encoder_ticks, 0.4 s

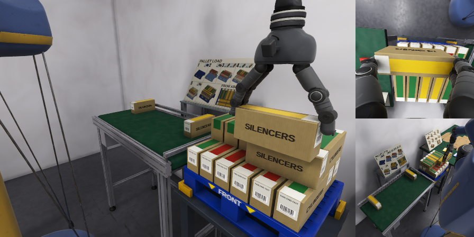R joints 83 126 -106 103 -68 -1 3, 121 -906 245, 0 0 -100, 44 90 0, 152, tips 0 -97 173, 15 96 174, -15 96 174. Torso joints 916. Base. Camera -343 -879 372, 87 39 -30, 41 -91 -2
2993,3478,844,3222,1274,2033,2078,152,0,-97,173,15,96,174,-15,96,174,916,0,0,2048

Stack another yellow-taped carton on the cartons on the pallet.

3017,3461,774,3199,1322,2019,2074,152,0,-69,182,15,72,182,-15,71,182,914,0,0,2048
